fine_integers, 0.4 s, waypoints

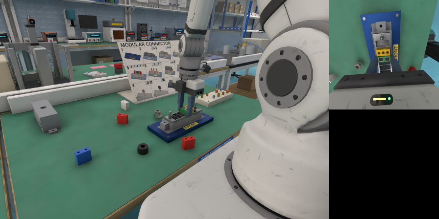R 431 -193 64, 0 1 -100, -100 -1 0, 35. Base. Camera 26 275 346, 67 -61 -42, -66 -75 4
43073,-19257,6427,-22233,22061,54,3485,0,0,0

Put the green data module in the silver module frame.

43081,-19257,6306,-22221,22052,54,4985,-6,0,0
